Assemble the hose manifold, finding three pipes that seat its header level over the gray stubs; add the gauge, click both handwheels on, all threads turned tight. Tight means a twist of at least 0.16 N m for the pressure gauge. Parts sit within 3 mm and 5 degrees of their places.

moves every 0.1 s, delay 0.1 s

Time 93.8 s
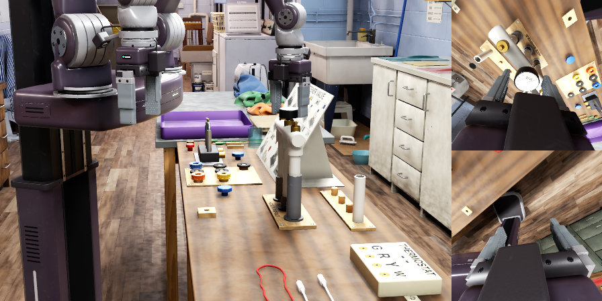C512 R461548544500600500467500406094e430438577 L539561632501600500426500568068e499452651

L496453503e475481511
L489457510e471481514
L480469518e470483516
L474496524500499501500e478490513
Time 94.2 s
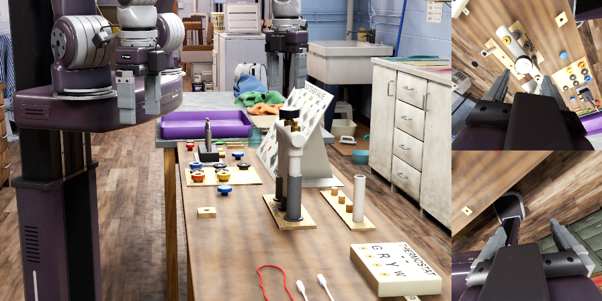C512 R461548543500600500467500406094e430439578 L536544635501600500427501568068e488445656

L471522527e490499509
L472538526e501505505
L474542524500500501497e509507502
L475543523500500500497
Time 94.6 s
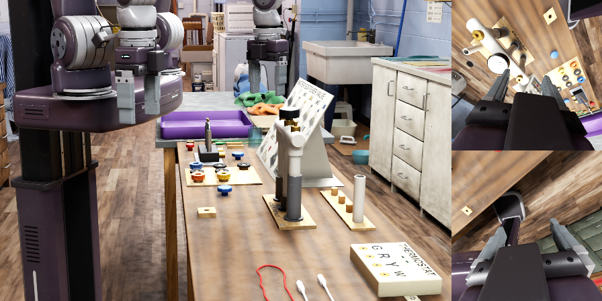C512 R461548544500600500467500406094e430439578 L525554646500600500426501567066e482443661

L475543523
L475543523501499500500
L475543523
L475543523
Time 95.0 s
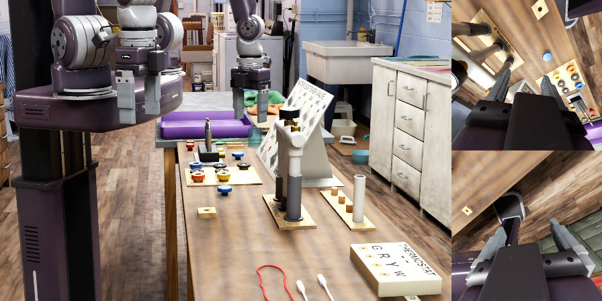C512 R461548544500600500467500406094e430439578 L515572655500600500425500567065e490449661

Re500499500 L475542522e525530509
L475543522
L476543521
L481542518
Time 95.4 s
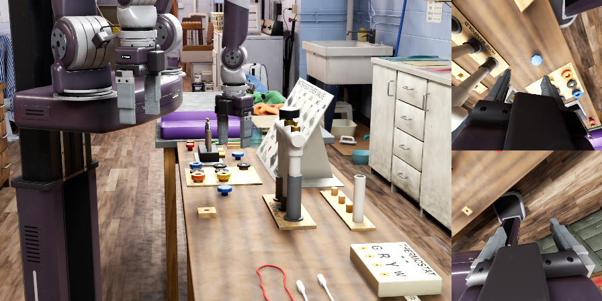C512 R461548544500600500467500406094e430439578 L505591665500600500425500567065e502462664

L486541514
L491536509500499500500
L494530505
L497522502
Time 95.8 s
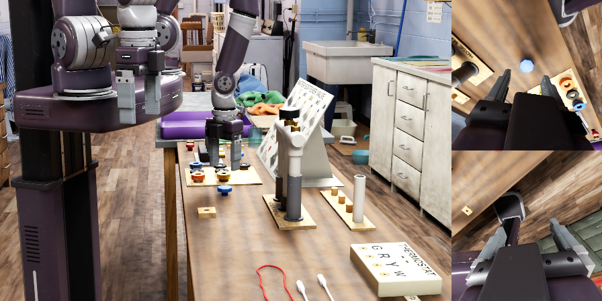C512 R461548544500600500467500406094e430439578 L500609670499600499425500566065e513483671

L498514501
L500507500
hold
hold
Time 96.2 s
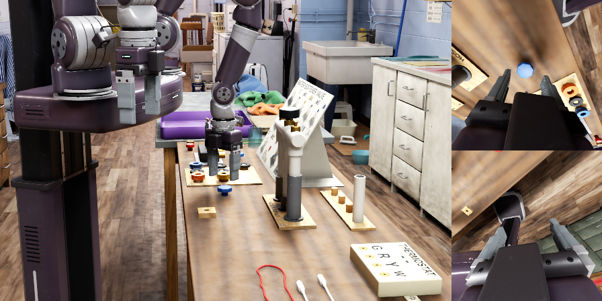C512 R461548544500600500467500406094e430439578 L499613670499600499425500566065e515487671

hold
hold
L499499500
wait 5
L501500499
hold
hold
hold
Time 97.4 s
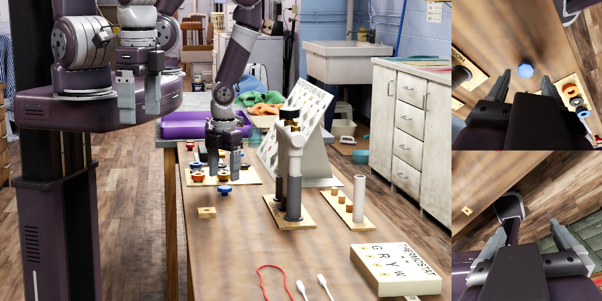C512 R461548544500600500467500406094e430439578 L500613670500600500425500566065e515487671

L500507499
L501515498501499499491
L501519498
L501518499500499499489
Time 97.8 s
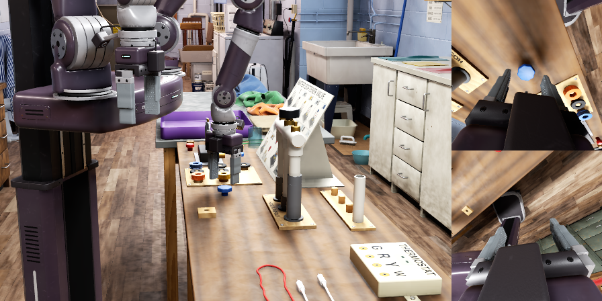C512 R461548544500600500467500406094e430439578 L500617669500600500424500565056e516493669

L500514500500500500500
L499509501
L499504500
hold
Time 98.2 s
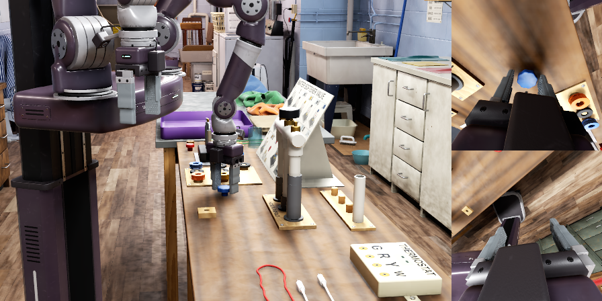C512 R461548544500600500467500406094e430439578 L500622669500600500424500565052e518498669

hold
L500499500500500500460
L500499500500500500460
L500500500500500500460
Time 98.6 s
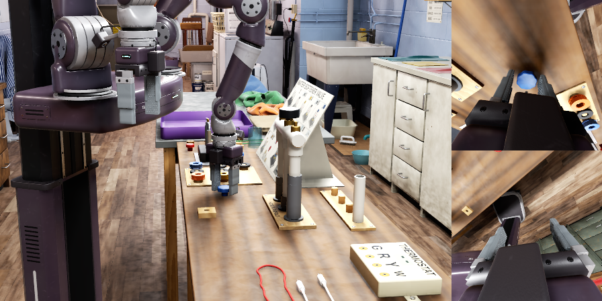C512 R461548544500600500467500406094e430439578 L500622669500600500424500565046e518498669

L500500500500500500490
L500500500500500500490
L500500500500500500490
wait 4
L500488500500499499500
L500475500500498499500
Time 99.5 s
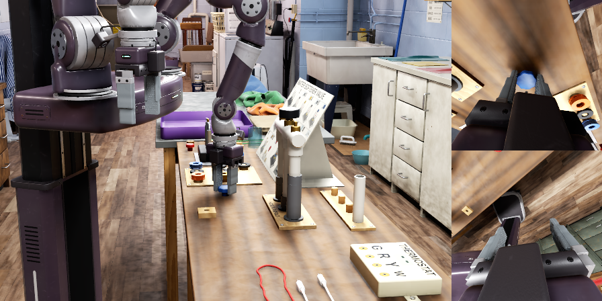C512 R461548544500600500467500406094e430439578 L500621669500600501424500565040e517496669

L500461496500497500500
L501452492500495501500
L503448485499495501500
L505450478499495501500
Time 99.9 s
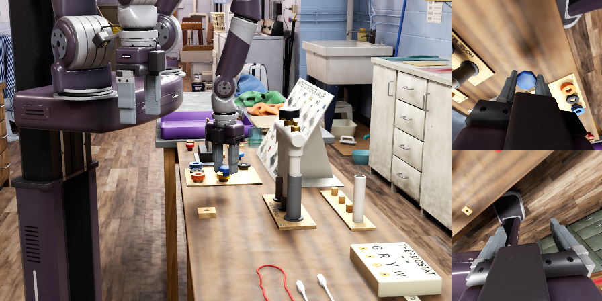C512 R461548544500600500467500406094e430439578 L501602666501600500420500560040e510476665

L508454470499495501500
Re500501500 L510459465500494500500e473459474
Re500501500 L511466467500495500500e483468478
Re500501500 L511472472499496501500e496474482
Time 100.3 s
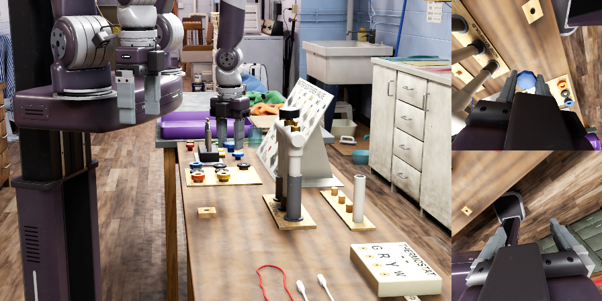C512 R461548544500600500467500406094e430439578 L505586653501600501416501554040e500459654

Re500501500 L512474474499496501500e502476483
Re500501500 L512478478499496501500e503479485
Re500501500 L510481480499497501500e496484491
L510482483499498500500e486487498
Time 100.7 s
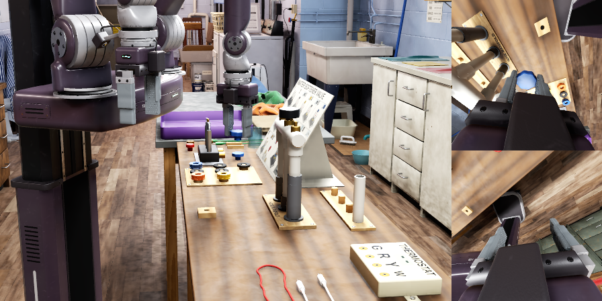C512 R461548543500600500467500406094e430439578 L509577643500600500413500550040e500450649

L510481484500498499500
L513477481500497500500
L519470474500495500500
L525465470500494500500
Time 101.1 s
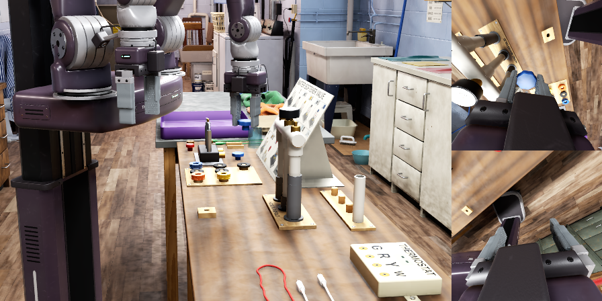C512 R461548544500600500467500406094e429439578 L515567635501600500411501546040e492445649

L529463470500495500500
L531463472499495501500
L532463474499494501500
L534468476499494500500
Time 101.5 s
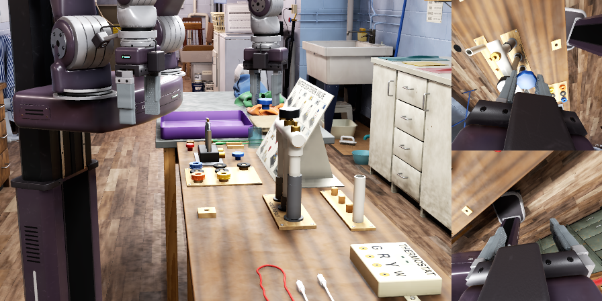C512 R461548543500600500467500406094e429439578 L526553624500600500408500539040e489443649

L535477476500495500500
L530494481500496500500
L519513488499496499500
L510523495499497499500
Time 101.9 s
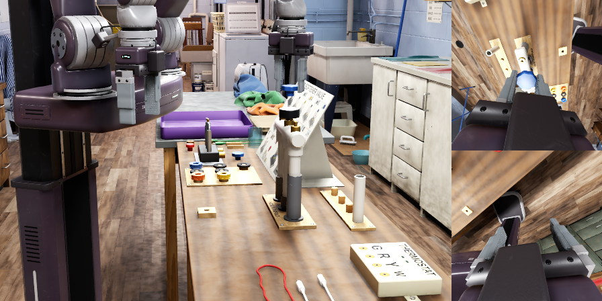C512 R461548543500600500467500406094e429439578 L539546615500600500406500533040e493446646

L503520499
L500512501
L498505501
L498501501500499500500
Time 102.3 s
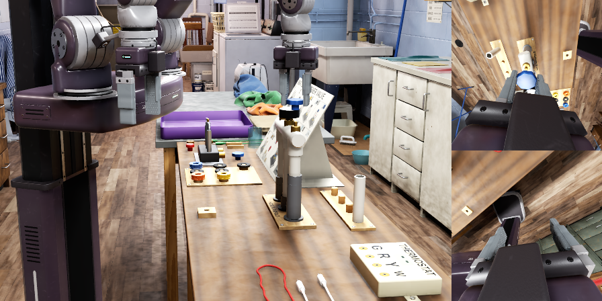C512 R461548544500600500467500406094e429439578 L540554614500600500405500531040e498450643

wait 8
L499499501
hold
hold
L500507501
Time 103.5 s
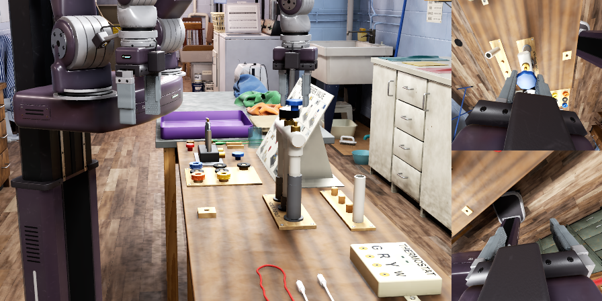C512 R461548544500600500467500406094e429439578 L540554614500600500405500530040e498450643

L501514500
L501516500
L500513501
L500511501
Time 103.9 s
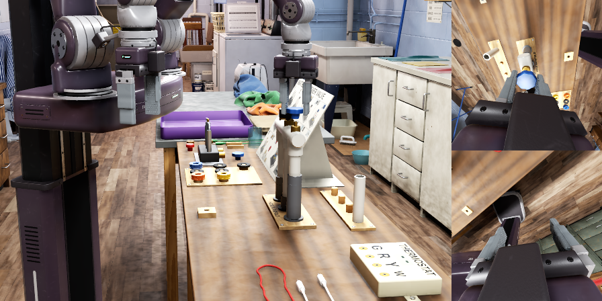C512 R461548543500600500467500406094e429439578 L541560614500600500405500530040e501453641

L499509501
L499509501
L499509501
L499509501
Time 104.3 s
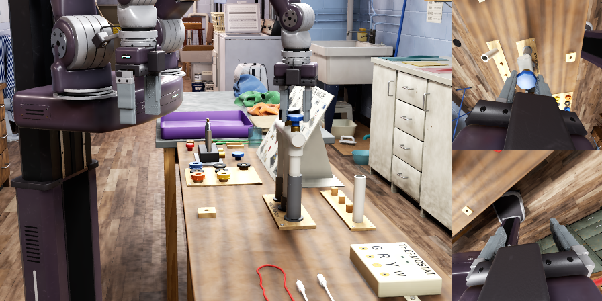C512 R461548544500600500467500406094e429439578 L541563614501600500405501530040e502454640

L499512501
hold
L499512501
hold
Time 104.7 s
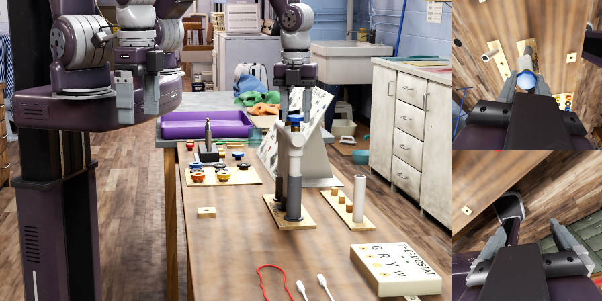C512 R461548544500600500467500406094e429439578 L541563614501600500405501530040e503455640

hold
L498506501
L498501501500500500518
L499500501
hold
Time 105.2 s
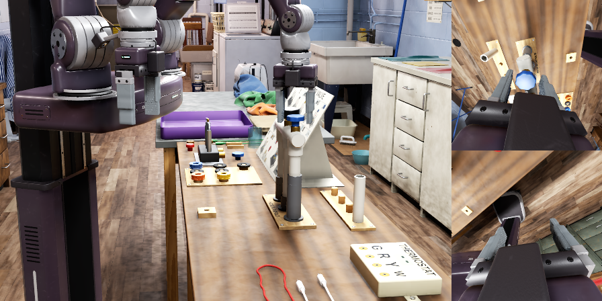C512 R461548543500600500467500406094e429440578 L541564614501600500405501530058e502454640

hold
hold
hold
hold
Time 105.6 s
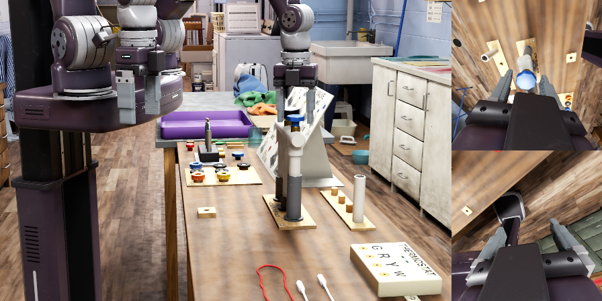C512 R461548544500600500467500406094e429439578 L541563614501600500405501530058e502454640

L499491501500498500500
L499482501500495500500
L499477502500489500500
L498476505500484500500
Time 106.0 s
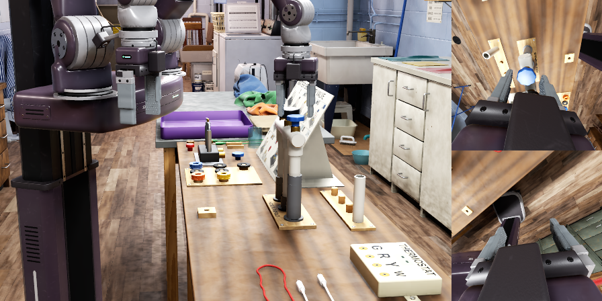C512 R461548543500600500467500406094e429439578 L541557614501600500403501522058e500451642

L497477510500481500500
L496479515499480500500
L496486520499480501500
L495492524500480501500
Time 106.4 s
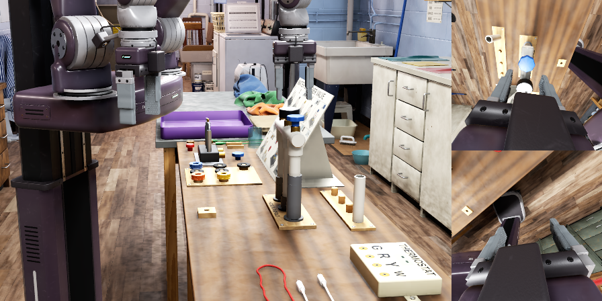C512 R461548543500600500467500406094e429439578 L540550618501600499400501498058e496448646

L494499525501480501500
L494503525500481500500
L494506525500481500500
L494507525500480500500
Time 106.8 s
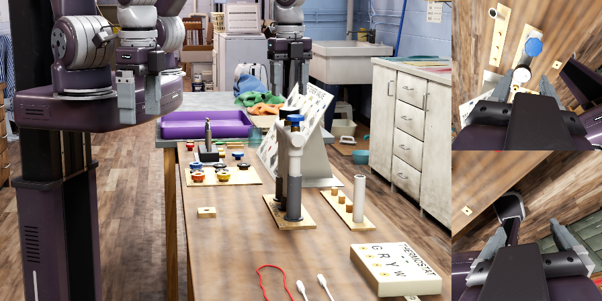C512 R461548544500600500467500406094e429439578 L538550629501600499405500470058e493445651

L494508525500480500500
L495508525500481500500
L495508525501481500500
L495507524501480500500
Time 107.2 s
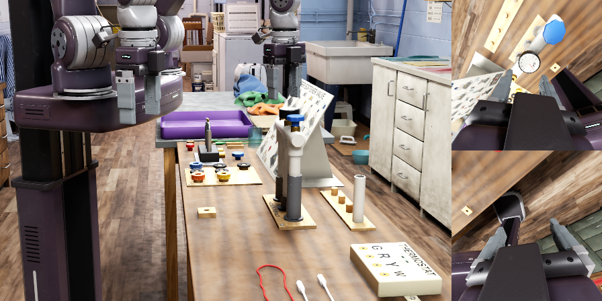C512 R461548544500600500467500406094e429439578 L536553639501600499417500444058e493444655

L494507524500480500500
L494507525500480500500
L494508525500481500500
L495507525500481500500
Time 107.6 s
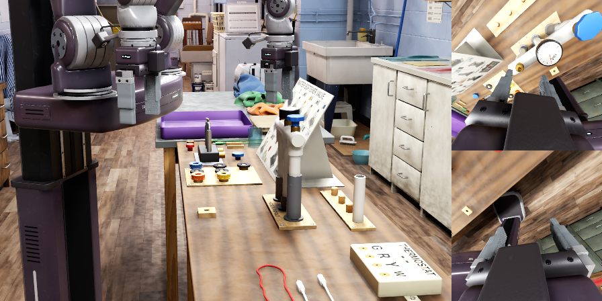C512 R461548544500600500467500406094e429439578 L534557649501600500437500422058e494444660

L494507525500480500500
L494507525501480500500
L494508524501481500500
L495508524500480500503
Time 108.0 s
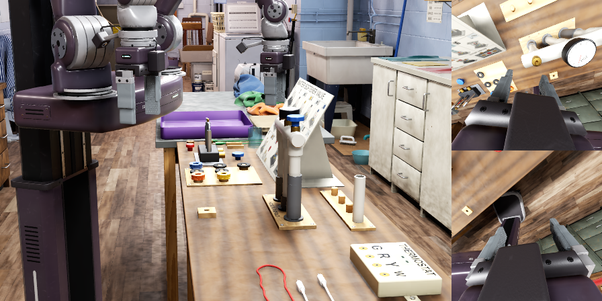C512 R461548544500600500467500406094e429439578 L532560659501600500462500408058e495444664

L495508524500480500500
L495507525500480500500
L494507525501481500500
L494507524501481500500
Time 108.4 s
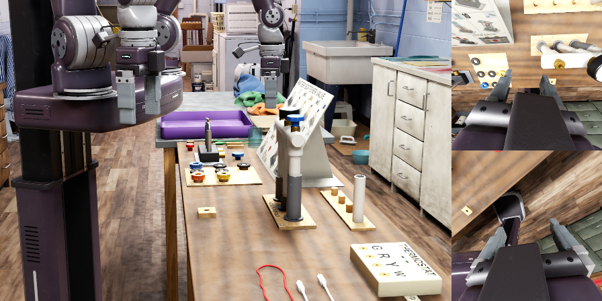C512 R461548544500600500467500406094e429439578 L531563669501600499490499401061e497445669

L494508524500481500500
L495508524500480500500
L494507525501480500500
L494507525501480500500
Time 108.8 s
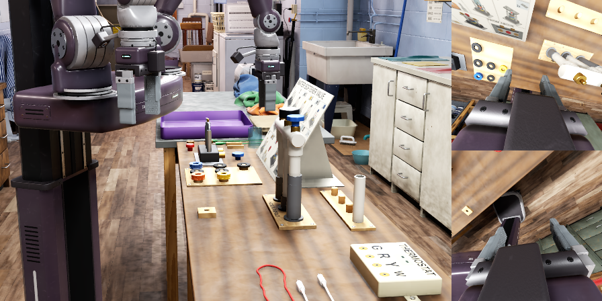C512 R461548544500600500467500406094e429439578 L529567680500600499518499402061e499447675

L494508524500480500500
L495508524500481500500
L495507524501481500500
L494507524501480500500
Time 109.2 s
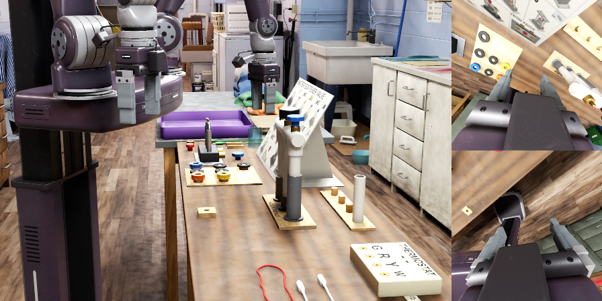C512 R461548544500600500467500406094e429439578 L527570690501600499545499411061e501449682

L494507524500480500500
L494507525500480500500
L494508524500481500500
L495508524501481500500
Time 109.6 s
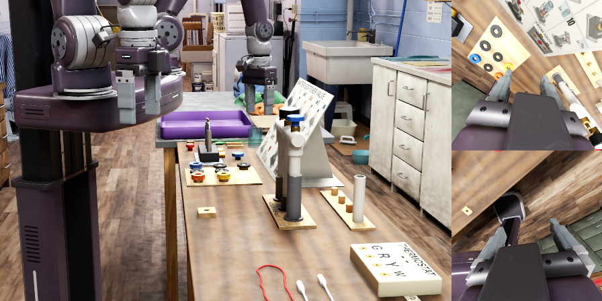C512 R461548544500600500467500406094e429439578 L525574700500600499569499428061e501451689

L495507524501480500500
L494507524501480500500
L494507524500481500500
L494507524500481500500
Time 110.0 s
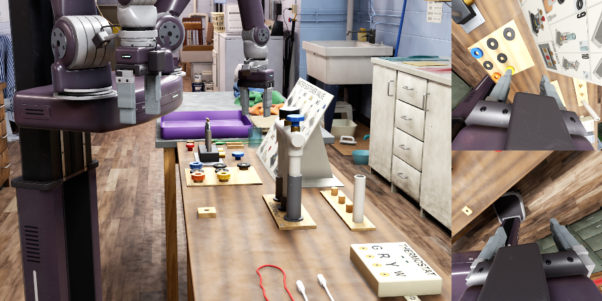C512 R461548544500600500467500406094e429439578 L523577710500600500587499450061e502455696

L495507524500480500500
L494507523501480500500
L494507523501480500500
L495507524501480500500
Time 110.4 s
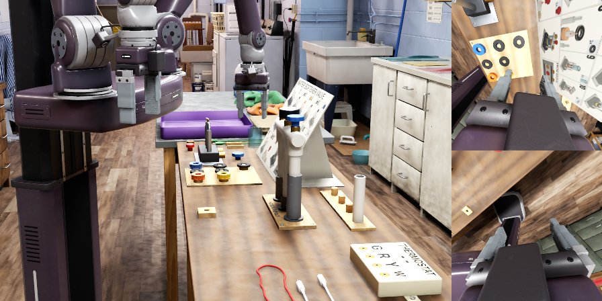C512 R461548544500600500467500406094e429439578 L521581722501600500598499481061e501459705

L495508524500481500500
L495507524500481500500
L494507523500480500500
L494507523501480500500
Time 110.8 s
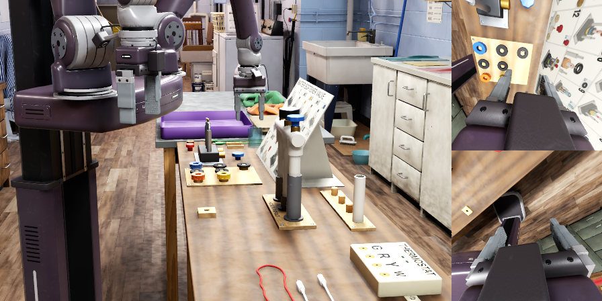C512 R461548544500600500467500406094e429439578 L520584731500600499600500506061e500462711

L494507523501481500500
L494507523501481500500
L494507524500480500500
L495507524500480500500
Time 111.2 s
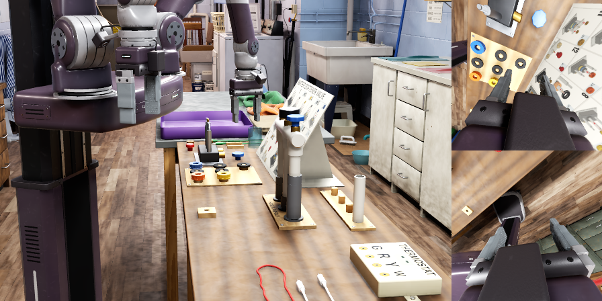C512 R461548544500600500467500406094e429439578 L518587741500600500594500534061e499467717

L495507523501481500500
L495507523501481500503
L495507523501480500500
L494508523500480500500
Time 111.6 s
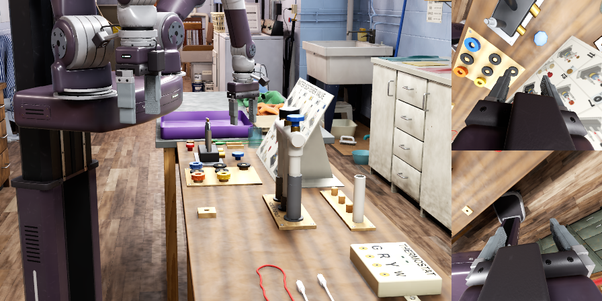C512 R461548544500600500467500406094e429439578 L516591752500600499578500562064e496473725

L494509523500480500500
L495510522501481500500
L495512521501481500500
L496514518501481500500
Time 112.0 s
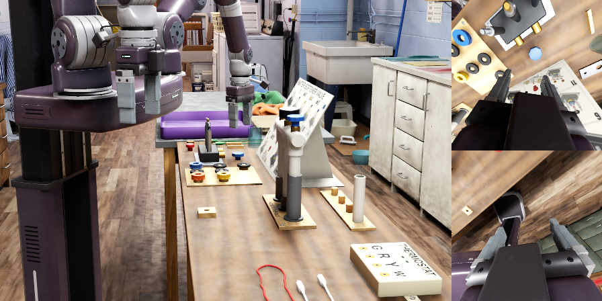C512 R461548544500600500467500406094e429439578 L514595761500600499560500580064e495478729

L496517516501480500500
L497519513501480500500
L497521510500481500500
L498521507500482500500
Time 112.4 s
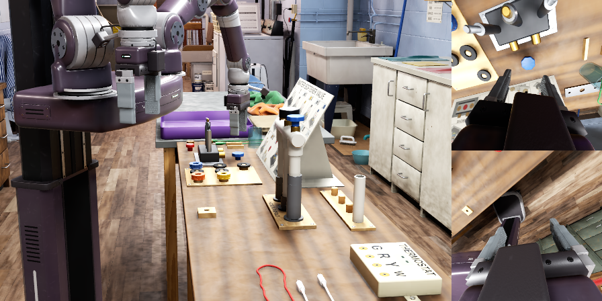C512 R461548544500600500467500406094e429439578 L513604768500600499532501595064e494489735

L499519504501485500500
L499515501501488500500
L499511499501491500500
L500507499500493500500
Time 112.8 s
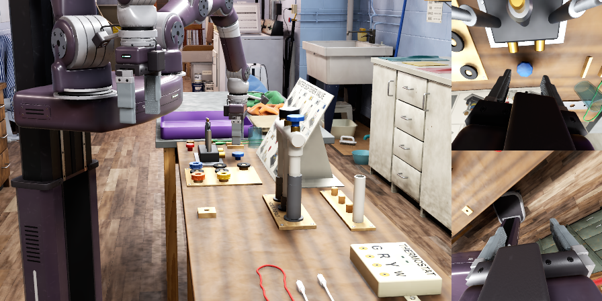C512 R461548544500600500467500406094e429439578 L512612769500600500513500599064e495495737

L500503499
hold
hold
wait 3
L500499498
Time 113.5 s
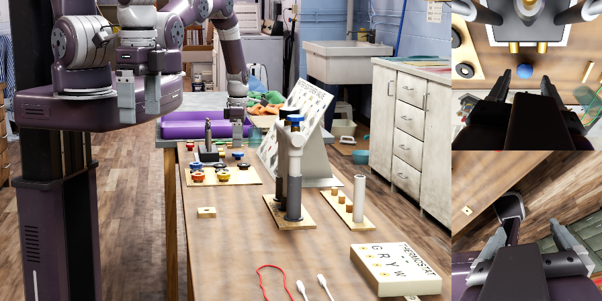C512 R461548544500600500467500406094e429439578 L512613769500600499510501599064e495496737

hold
L500499498
hold
L500499499
hold
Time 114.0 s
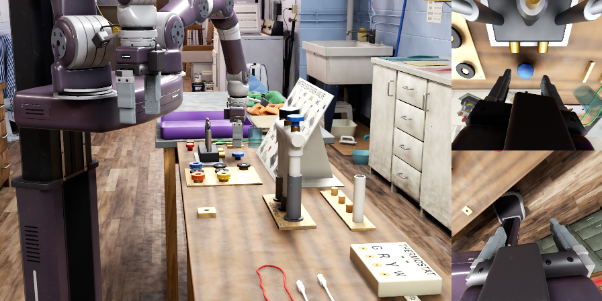C512 R461548544500600500467500406094e429439578 L513613769500600499510501599064e495496737

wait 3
L500507498501500499500
L500515496501499499492
L500519496
L500517498501500500494
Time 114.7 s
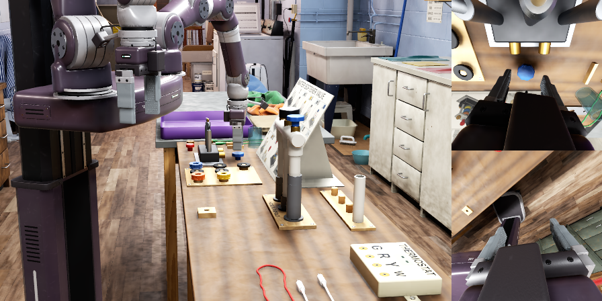C512 R461548544500600500467500406094e429439578 L513616768500600500510500600058e495499737

L500513499
L500509500
hold
L499500499
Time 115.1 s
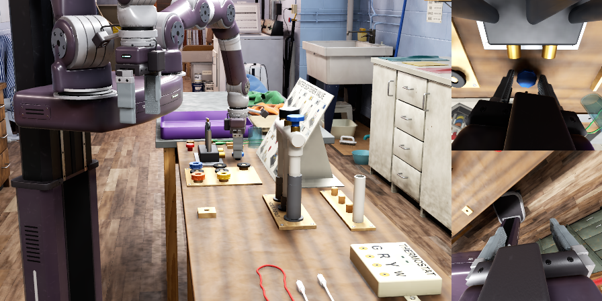C512 R461548544500600500467500406094e429439578 L513622768500600501510499600052e496504738

hold
L499499499500500500460
L500499499500500500460
L500499499500500500460
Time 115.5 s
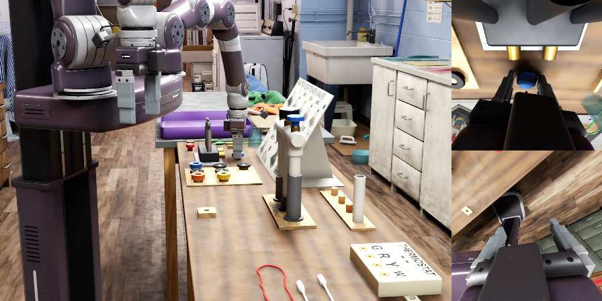C512 R461548544500600500467500406094e429439578 L513622768500600501510499600040e496504738

hold
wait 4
L500488499500501500500
L500475497500503500500
L502463488500507500500
